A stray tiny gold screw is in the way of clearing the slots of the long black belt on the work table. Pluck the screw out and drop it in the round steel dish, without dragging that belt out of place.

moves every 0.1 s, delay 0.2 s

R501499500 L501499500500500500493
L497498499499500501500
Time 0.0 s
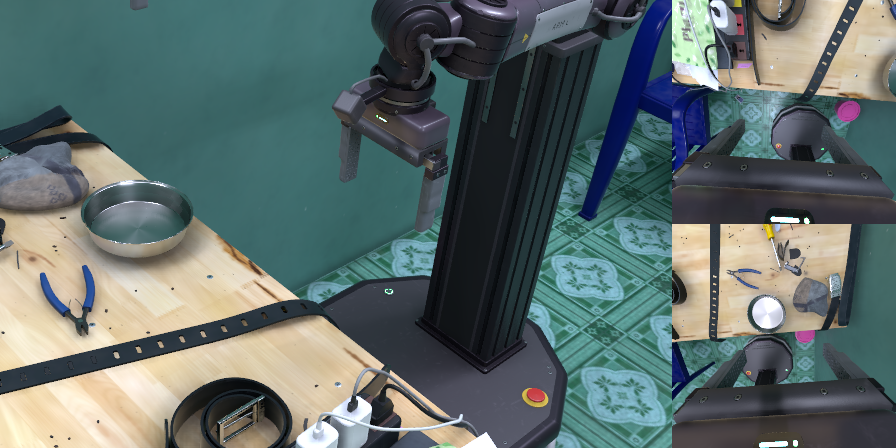C536 R443628538500600500431500573110e450530606 L529660482500600500431500572110e595615540

L490496497498500502476
L481493494497500503500
L471490491495500505476
L462487488494500507500
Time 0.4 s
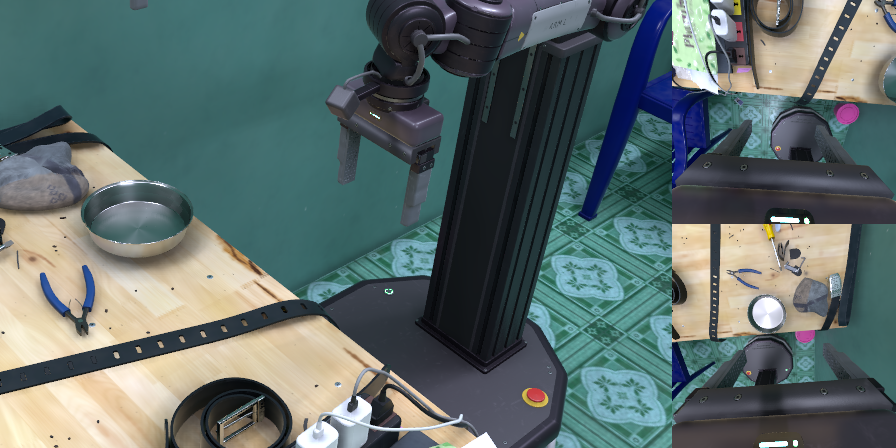C536 R443628538500600500431500573110e450530606 L527659481499600499431500572091e594615539

L458486486493500508474
L457485486492500508500
R502499501 L457484486492500508474
L457484486493500508500
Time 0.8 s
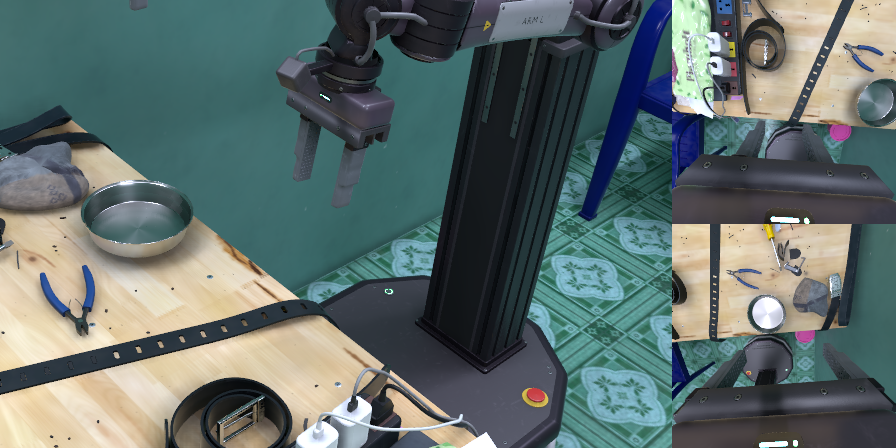C536 R442628538500600500431500573110e450530606 L510654476490599490431500572053e590614530

L457484487493500508492
L459485487493500508500
L462486488493500507500
L470488491494501506500
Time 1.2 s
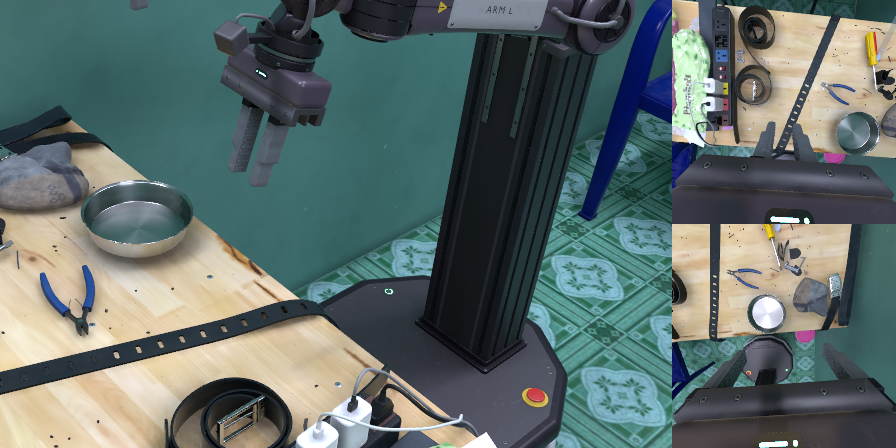C536 R443628538500600500431500573110e450530606 L488647469477595478431500572025e583610518

L479491493496501505500
L489495496
hold
L501499501
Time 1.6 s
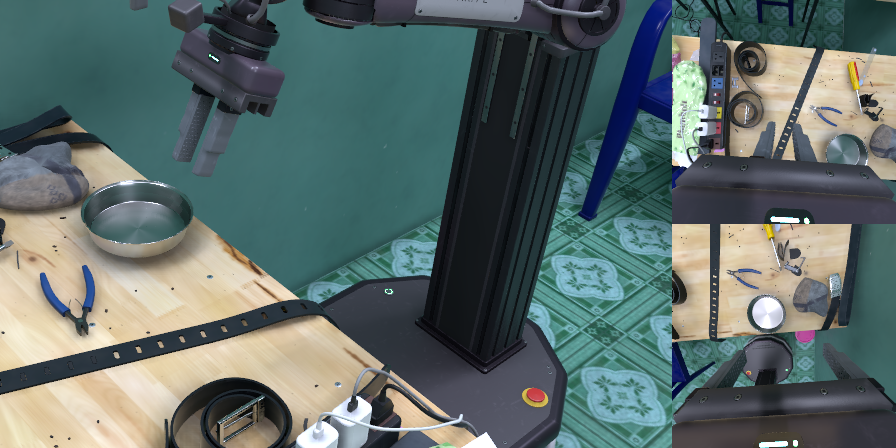C536 R442628538500600500431500573110e450530607 L475642466470591471431500573025e577606510

hold
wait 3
L503499501
hold
hold
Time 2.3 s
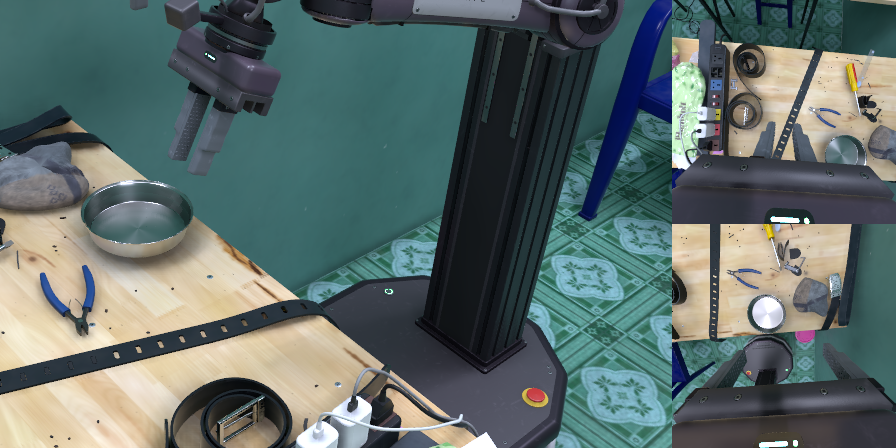C536 R443628538500600500431500573110e450530607 L475642466469591471431500573025e577606510

hold
L505504504501495500500
L509511509503490500500
L515520514506483499500
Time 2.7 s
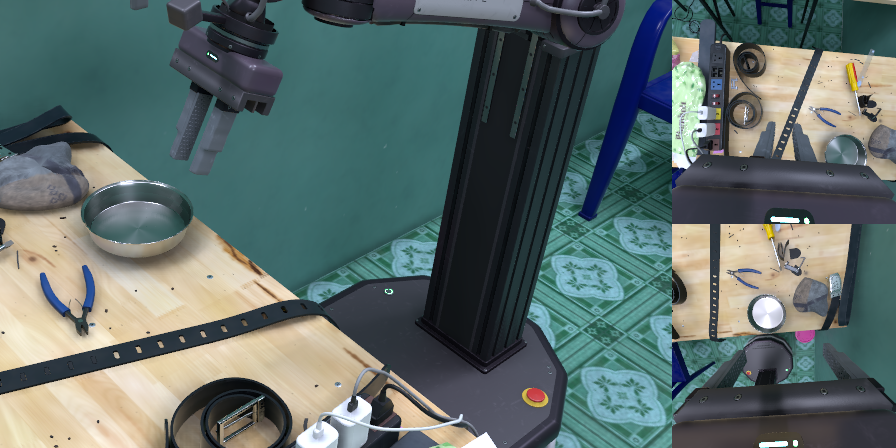C536 R443628538500600500431500573110e450530607 L475642466470591471431500572025e577606510

L519527519509477499500
L522533523510473499500
L523535524510471498500
L523536525511471498500
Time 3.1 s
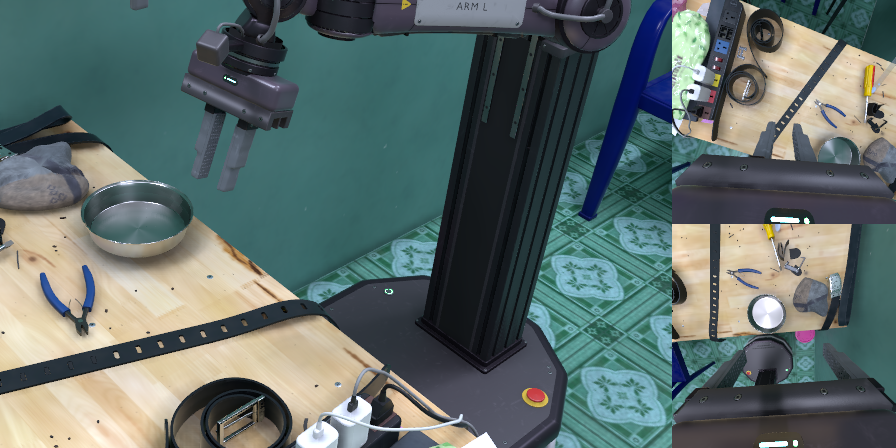C536 R443628538500600500431500573110e450530607 L481651471478594473415495553025e580608513

L523536525511471499500
L523535525511471498500
L522534525511471498500
L520532525510472499500
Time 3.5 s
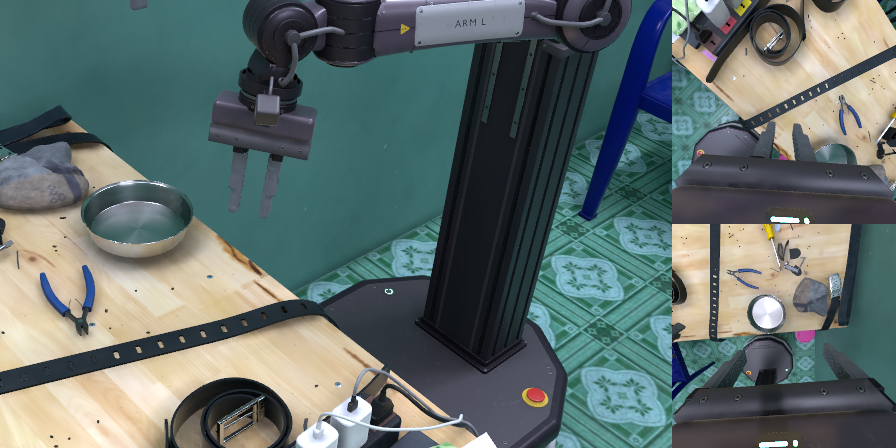C536 R443628538500600500431500573110e450530606 L492669484492598484400493504025e583611520

L519529522509475499500
L515522516507482499500
L509514511504488499500
L505506505502494500500
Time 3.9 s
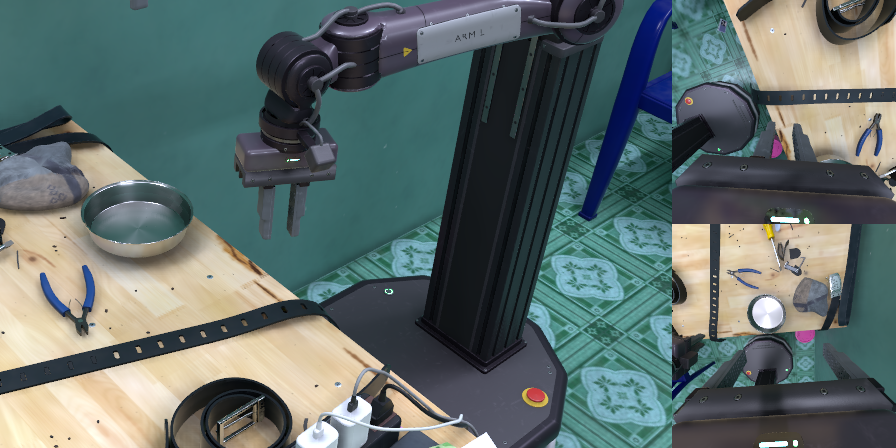C536 R443628538500600500431500573110e450530606 L501683494499600497407498463025e583613530

hold
hold
L501499500
hold
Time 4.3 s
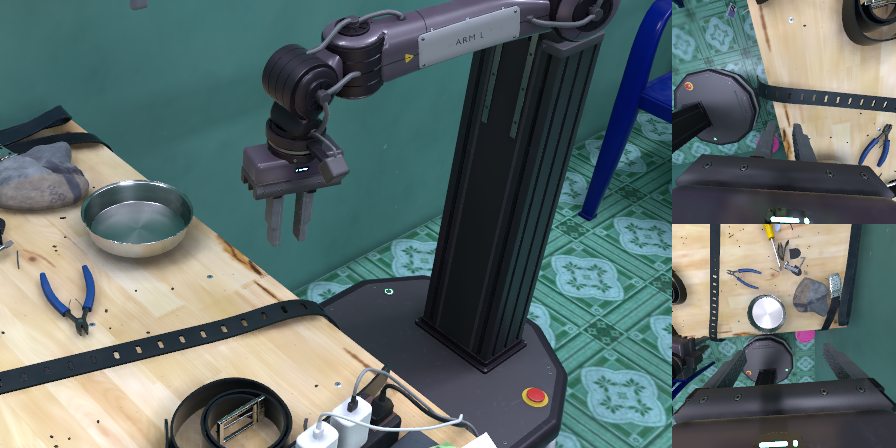C536 R442628538500600500431500573110e450530606 L502686496500600500410500456025e583613533

hold
L501499499
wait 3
R502501500 L501501500e499502496
R502507500e500509497 L501507500e499508496
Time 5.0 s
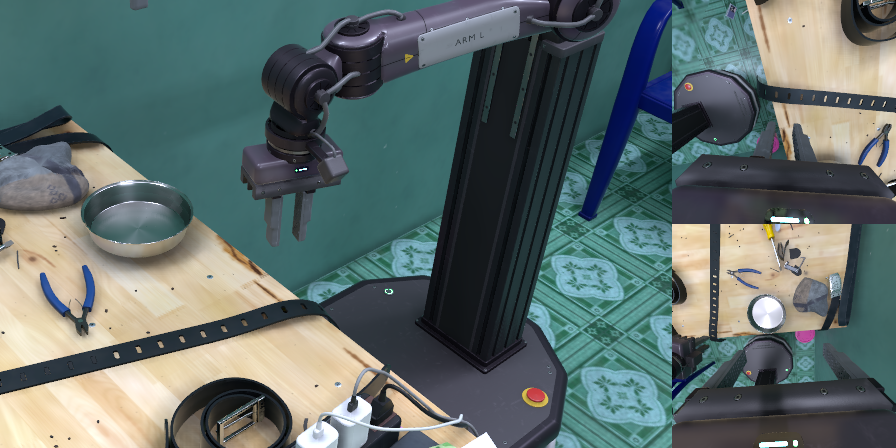C536 R443628538500600500431500573110e450530606 L502686496500600500410500456025e583613533

R501516500e500517497 L501516500e497515498
R501522500e500522497 L501522500e496519499
R501525501e500524497 L501524500e496519499
R502521501e500522497 L501521500e496518499
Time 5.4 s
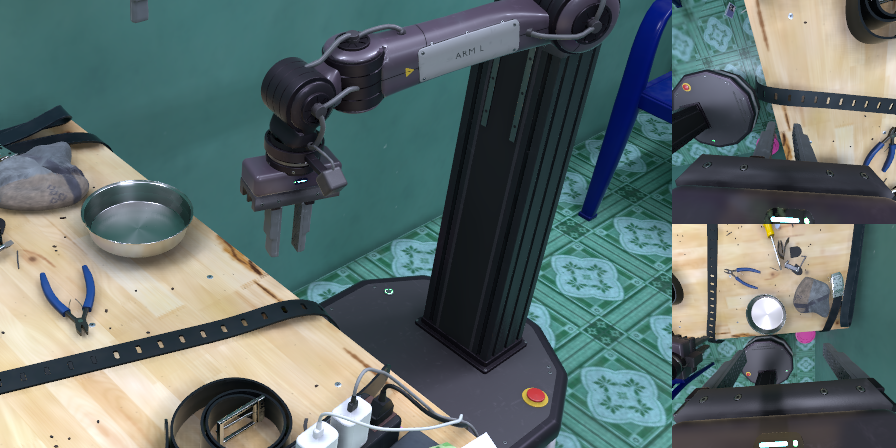C536 R443633538500600500431500573110e450534606 L502691496500600500410500456025e583616532

R502517500e501519497 L502518501e497518499
R502515500e501518497 L502516501e497518499
R502512500e501517498 L502512500e498519498
L501505500e498512498
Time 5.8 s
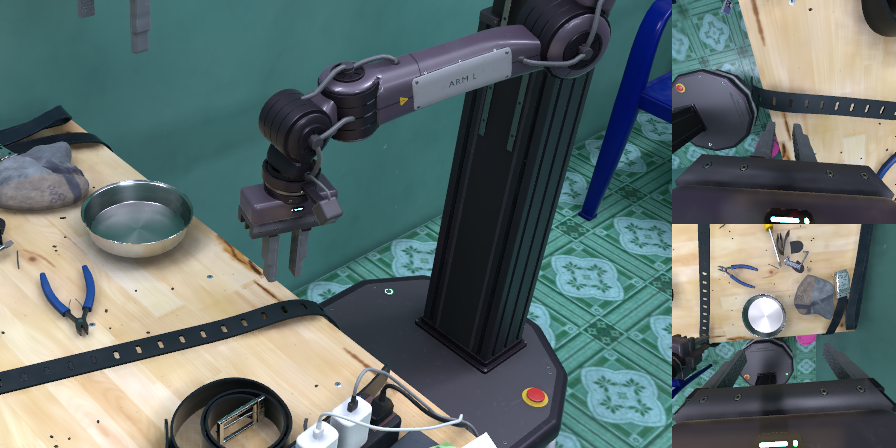C536 R443643538500600500431500573110e450543606 L502701496500600500410500456025e583625532

hold
L501499500
hold
hold
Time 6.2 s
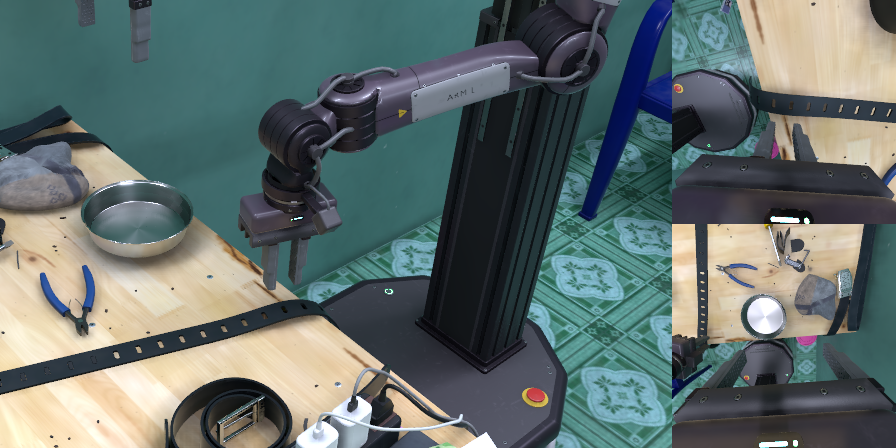C536 R443645538500600500431500573110e450548606 L502703496500600500410500456025e583631532

L501502500
L501505500500500499500
L501508499
L501510499
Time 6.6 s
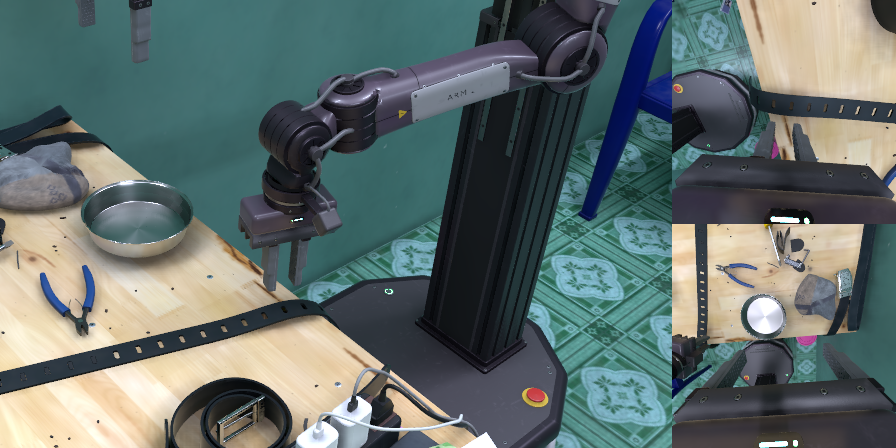C536 R443645538500600500431500573110e450548606 L502704496500600500410500456025e583630532

L502510500
L502508500
L502505499
L502503498
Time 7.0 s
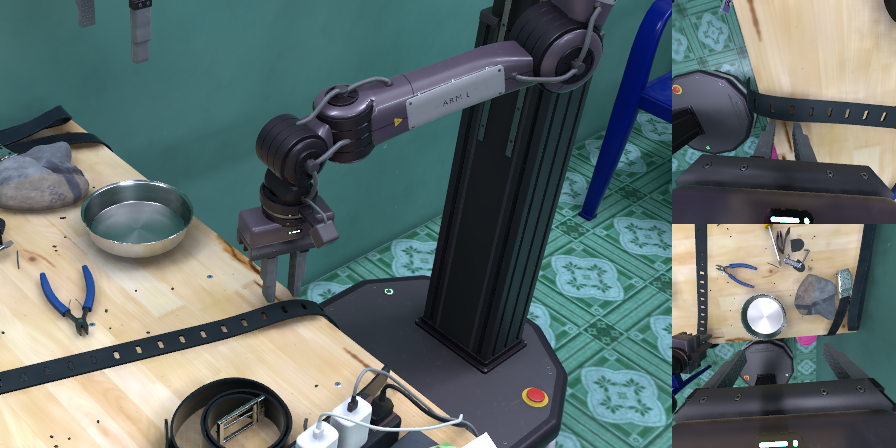C536 R443645538500600500431500573110e450548606 L502709495501600500410501456025e581630532

L502501497
L502499497
L503498496
L504498496
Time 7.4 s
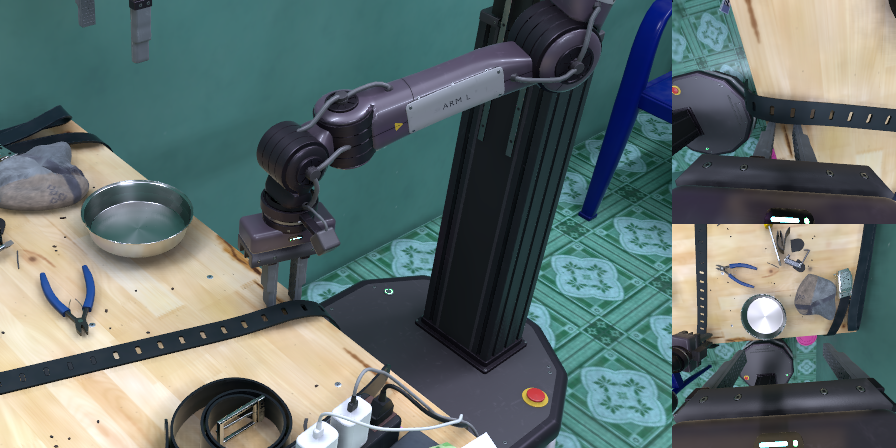C536 R443645538500600500431500573110e450548606 L502710494501600500410500456025e581630532

L503499497
L503499498
hold
hold
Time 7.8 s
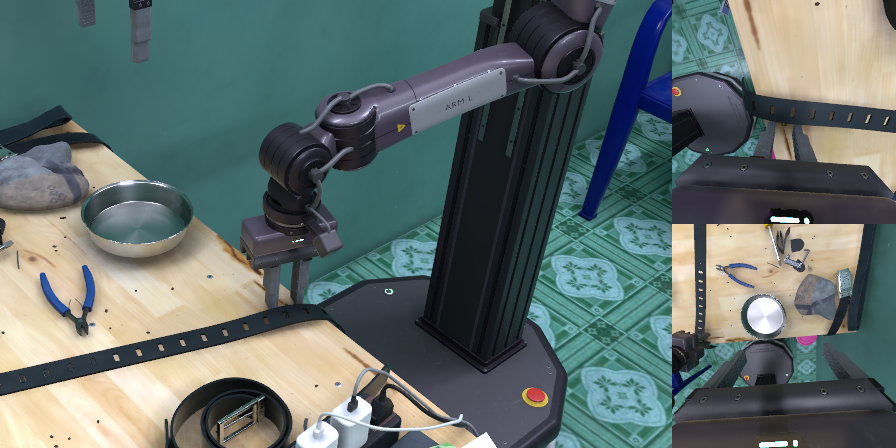C536 R443645538500600500431500573110e450548606 L503710493501600500410500456025e581630531

hold
hold
hold
hold
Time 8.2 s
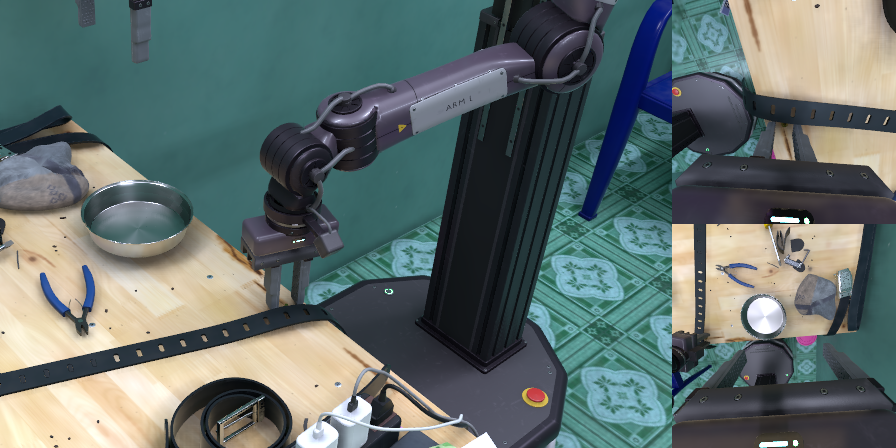C536 R443645538500600500431500573110e450548606 L503709493501600500410500456025e582630531

hold
hold
hold
hold
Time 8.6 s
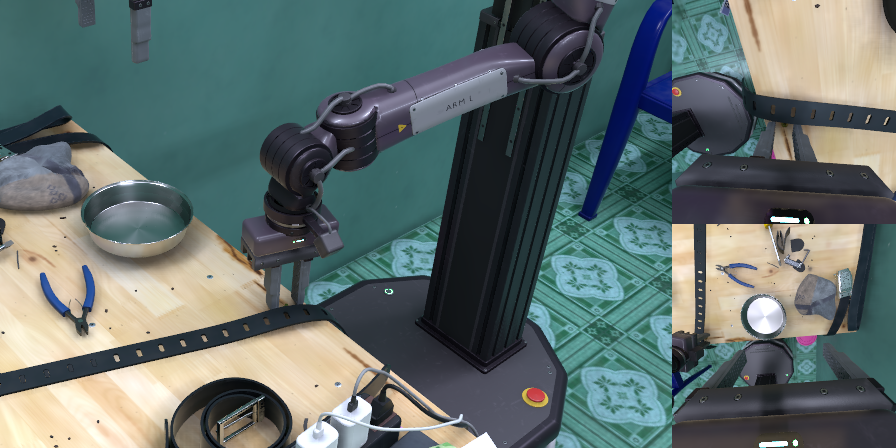C536 R443645538500600500431500573110e450548606 L503709493501600500410500456025e582630531

hold
hold
hold
hold
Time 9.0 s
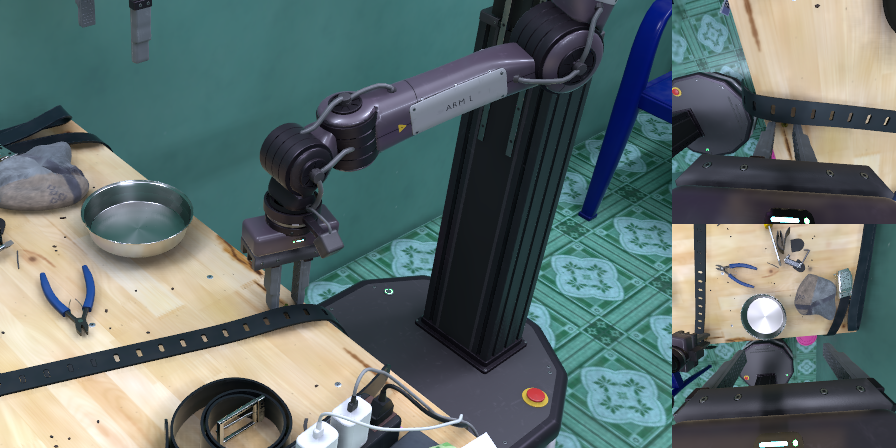C536 R443645538500600500431500573110e450548606 L503709493501600500410500456025e582630531

hold
hold
hold
hold
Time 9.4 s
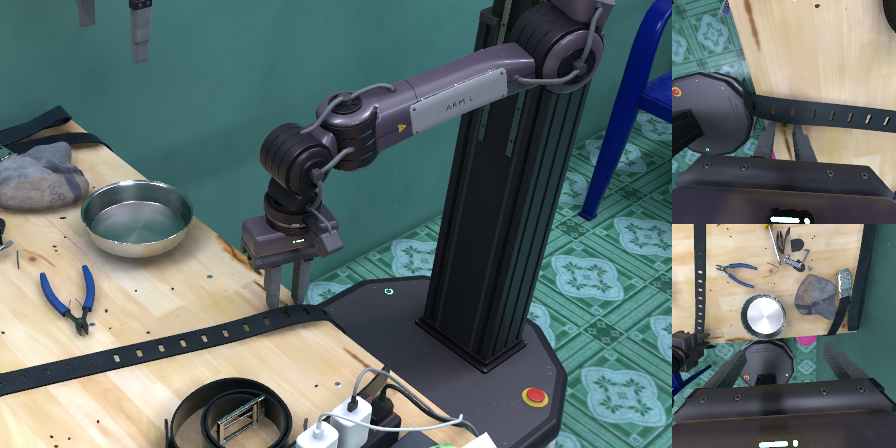C536 R443645538500600500431500573110e450548606 L503709493501600500410500456025e582630531

hold
hold
hold
hold
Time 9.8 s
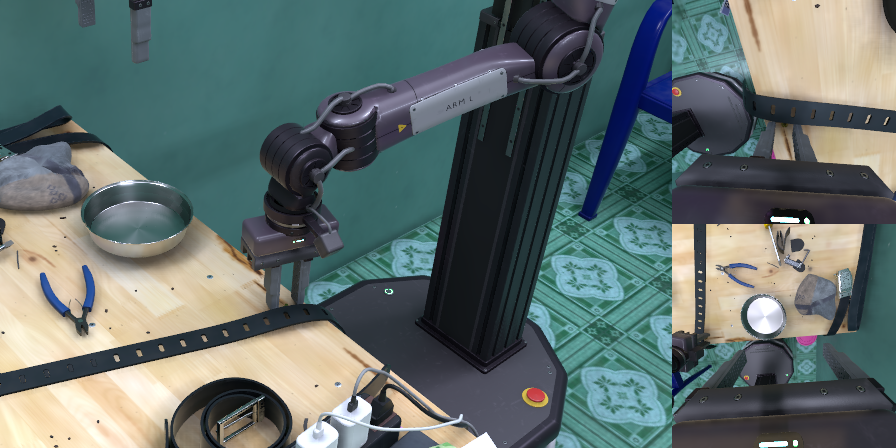C536 R443645538500600500431500573110e450548606 L503709493501600500410500456025e582630531

hold
hold
hold
hold
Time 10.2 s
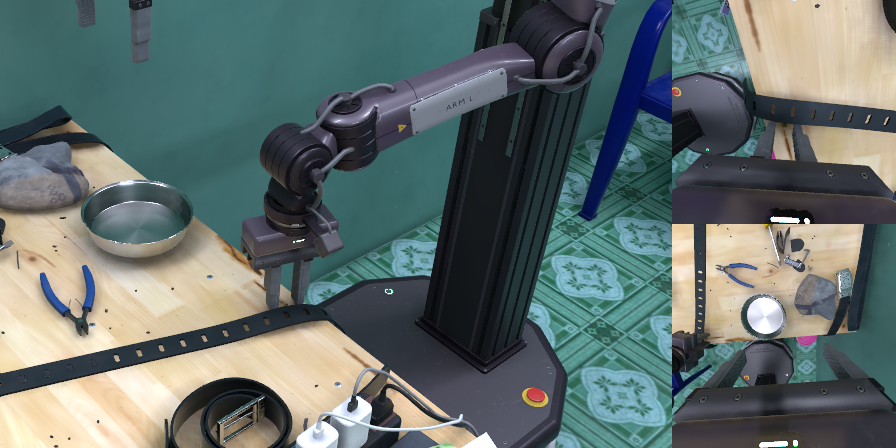C536 R443645538500600500431500573110e450548606 L503709493501600500410500456025e582630531

hold
hold
hold
hold
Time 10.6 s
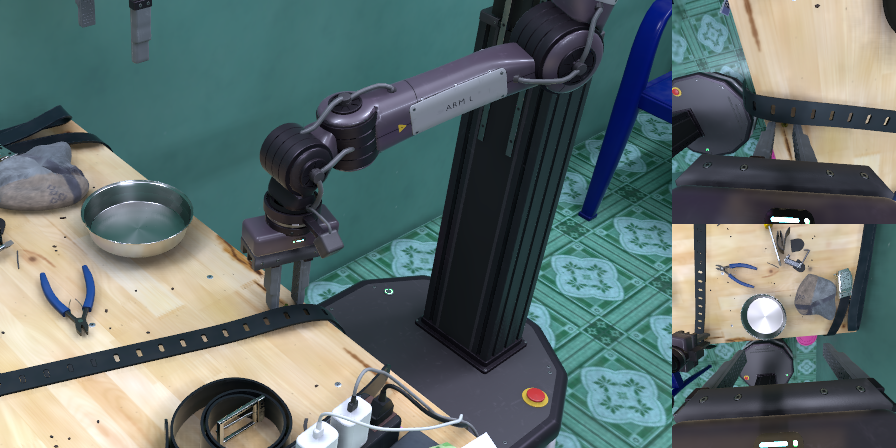C536 R443645538500600500431500573110e450548606 L503709493501600500410500456025e582630531

hold
hold
hold
hold
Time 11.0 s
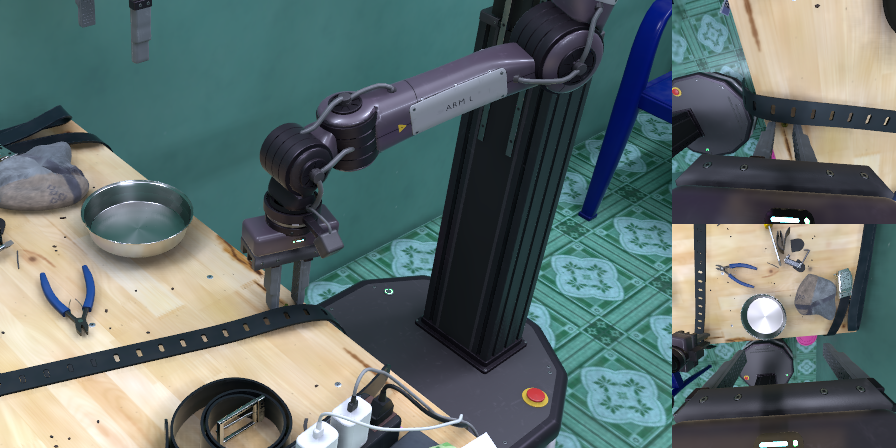C536 R443645538500600500431500573110e450548606 L503709493501600500410500456025e582630531

hold
hold
hold
hold
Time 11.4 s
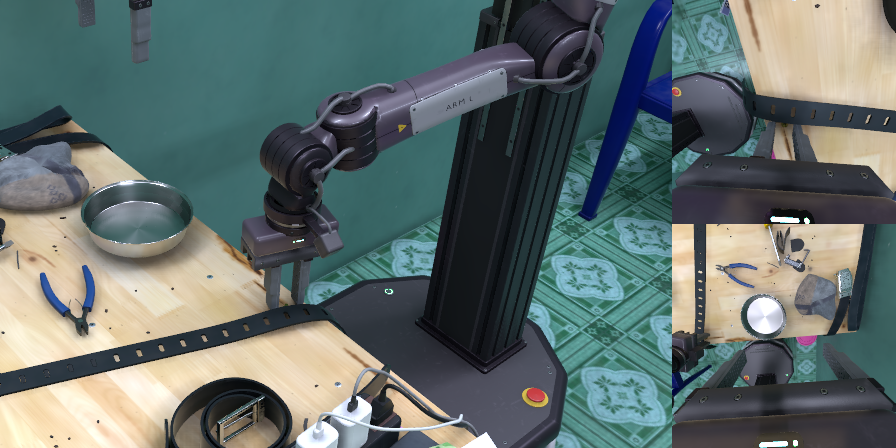C536 R443645538500600500431500573110e450548606 L503709493501600500410500456025e582630531

hold
hold
hold
hold
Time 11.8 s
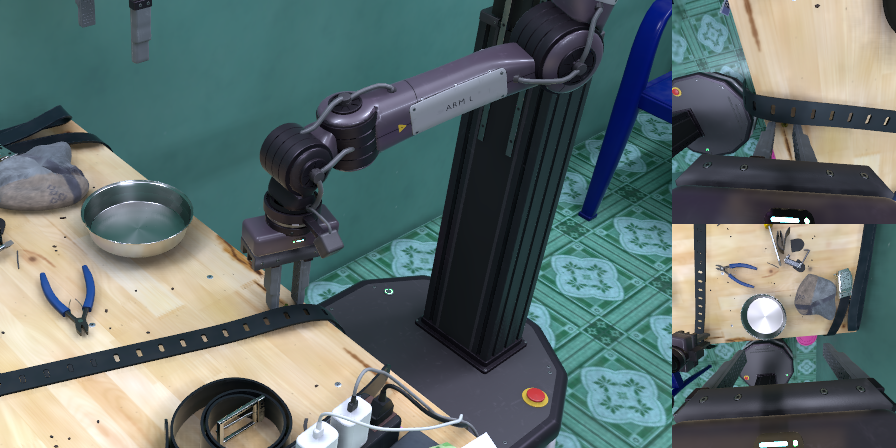C536 R443645538500600500431500573110e450548606 L503709493501600500410500456025e582630531

hold
hold
hold
hold
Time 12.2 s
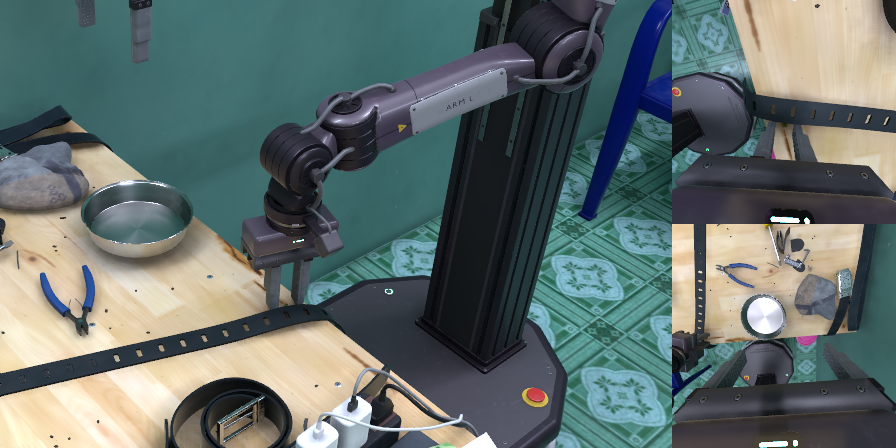C536 R443645538500600500431500573110e450548606 L503709493501600500410500456025e582630531

hold
hold
hold
hold
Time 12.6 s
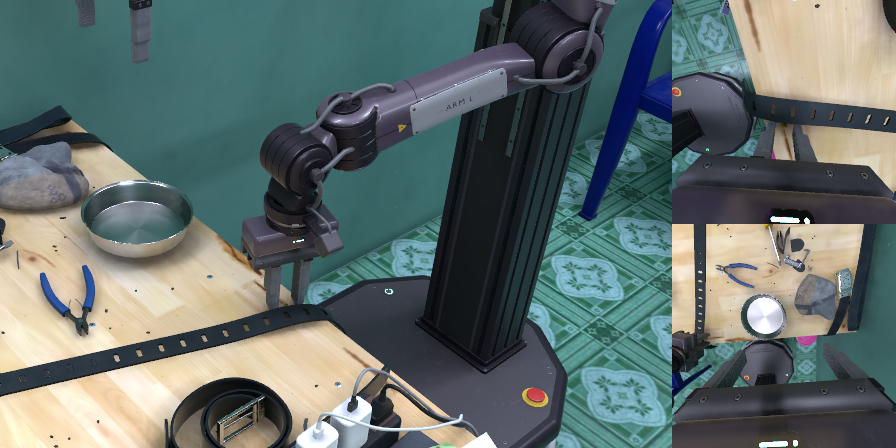C536 R443645538500600500431500573110e450548606 L503709493501600500410500456025e582630531

hold
L501499500500500500476
hold
hold
hold
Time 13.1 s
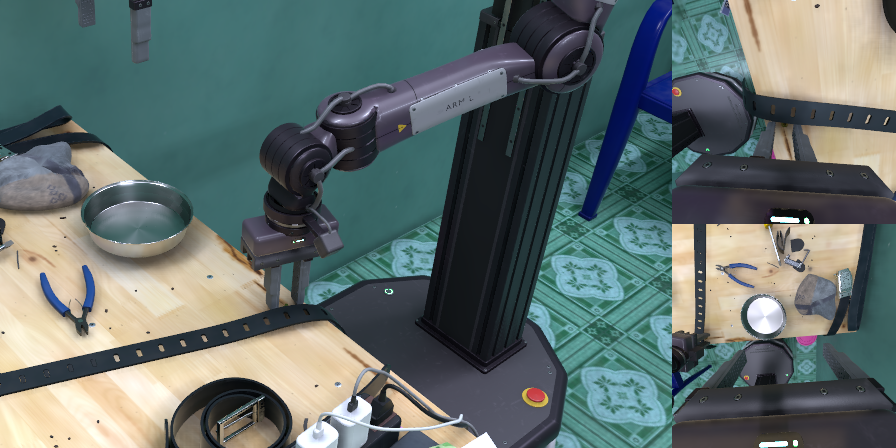C536 R443645538500600500431500573110e450548606 L503709493501600500410501456025e582630531

hold
hold
hold
hold
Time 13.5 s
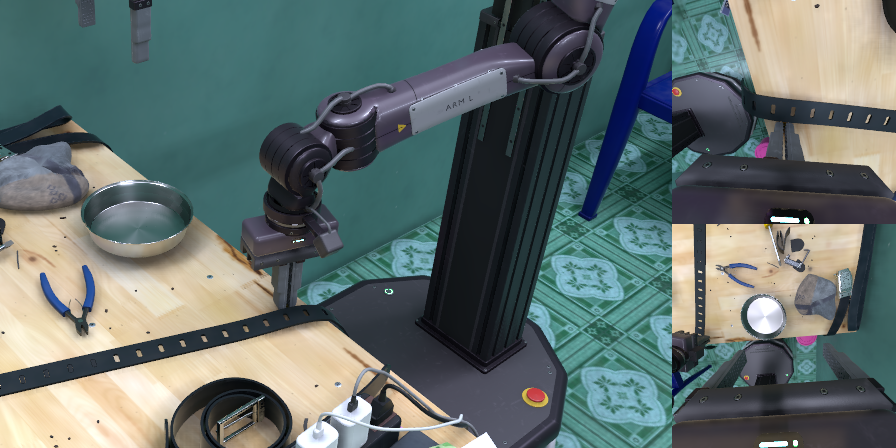C536 R443645538500600500431500573110e450548606 L503709493501600500410501456003e582630531

hold
hold
hold
hold
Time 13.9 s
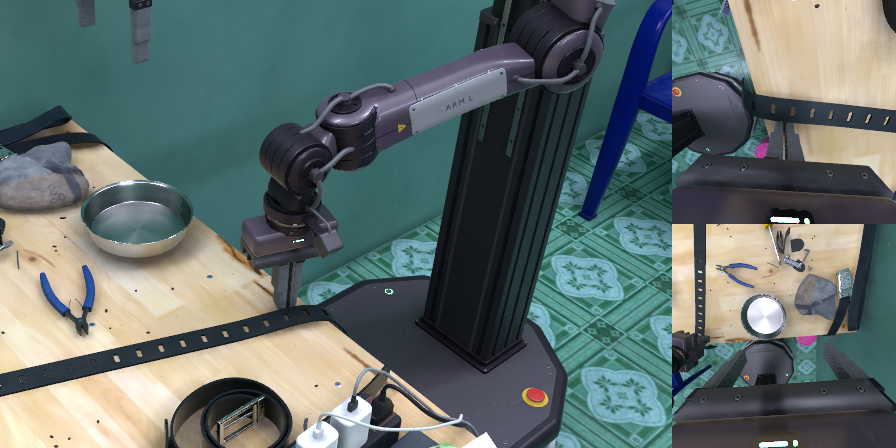C536 R443645538500600500431500573110e450548606 L503709493501600500410501456003e582630531

hold
hold
hold
hold
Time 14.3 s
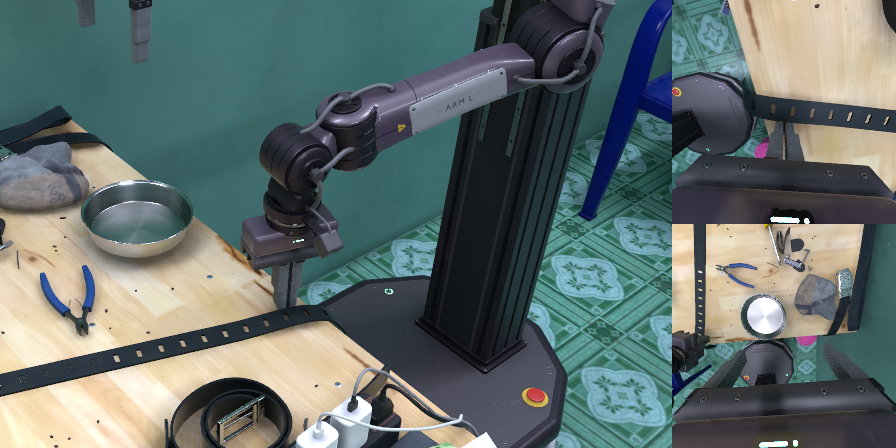C536 R443645538500600500431500573110e450548606 L503709493501600500410501456003e582630531

hold
hold
hold
hold
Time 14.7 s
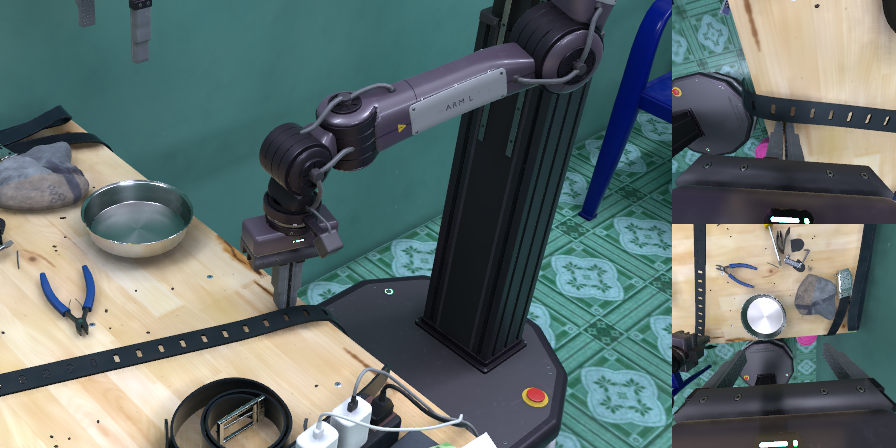C536 R443645538500600500431500573110e450548606 L503709493501600500410501456003e582630531

hold
hold
hold
hold
